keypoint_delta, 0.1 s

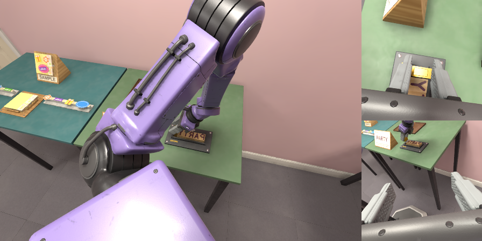R 341 383 -70, -40 43 81, 91 6 41, 94. L -27 589 423, -58 80 14, 24 0 97, 33. Base. Head 56 52. Camera 1494, 0 79 62, 100 0 0

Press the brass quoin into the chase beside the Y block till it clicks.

R500500500 L501517502498500490502500506 B500500500 E500500
